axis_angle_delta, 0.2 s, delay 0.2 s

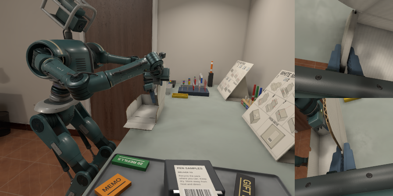R 560 -45 990, 1 81 -58, 100 0 1, 3. L 496 155 834, 26 -1 -96, 0 -100 1, 14. Base. Camera 699 -957 1165, -21 94 -27, 98 22 1

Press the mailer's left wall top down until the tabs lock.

right position: 0.0 -0.1 -0.7; rotation: -0.56 0.83 0.04 0.5; gripper: 0.0
left position: 1.4 0.0 0.0; rotation: 0.06 -1.00 0.00 15.7
